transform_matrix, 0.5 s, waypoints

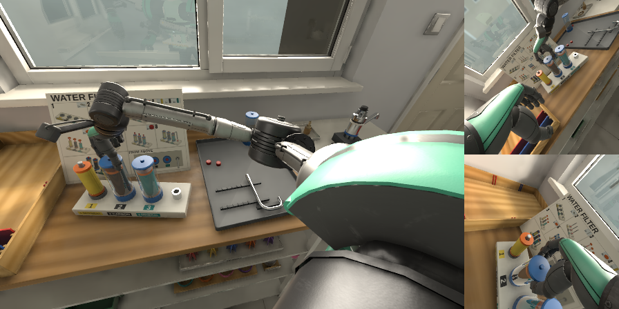R 591 -127 173, -1 1 -100, 100 7 -1, 49, tips 15 14 124, 24 78 125, 6 77 125, -10 41 57, -22 42 51. L 496 154 261, -1 0 -100, -58 81 0, 50, tips 15 -14 124, 21 -79 125, 4 -79 125, -12 -80 122, -27 -82 109. Base. Head -45 37. Camera 93 -63 542, 52 -57 -64, -71 -70 5
right matrix: -0.066 0.998 -0.006 0.591 0.998 0.066 0.006 -0.127 0.006 -0.006 -1.000 0.173; gripper: 0.049; thumb: 0.015 0.014 0.124; index: 0.024 0.078 0.125; middle: 0.006 0.077 0.125; ring: -0.010 0.041 0.057; little: -0.022 0.042 0.051
left matrix: -0.814 -0.581 -0.011 0.496 -0.581 0.814 -0.004 0.154 0.011 0.003 -1.000 0.261; gripper: 0.050; thumb: 0.015 -0.014 0.124; index: 0.021 -0.079 0.125; middle: 0.004 -0.079 0.125; ring: -0.012 -0.080 0.122; little: -0.027 -0.082 0.109
base: 0.000 0.000 0.000
head: -0.792 0.643

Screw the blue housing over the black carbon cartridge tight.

right matrix: 0.516 0.857 -0.002 0.591 0.857 -0.516 0.000 -0.125 -0.001 -0.001 -1.000 0.173; gripper: 0.052; thumb: 0.014 0.013 0.124; index: 0.024 0.080 0.125; middle: 0.006 0.078 0.125; little: -0.021 0.041 0.052
left matrix: -0.814 -0.581 -0.010 0.496 -0.581 0.814 -0.005 0.155 0.011 0.002 -1.000 0.262; index: 0.021 -0.079 0.126; middle: 0.004 -0.080 0.125
head: -0.789 0.643
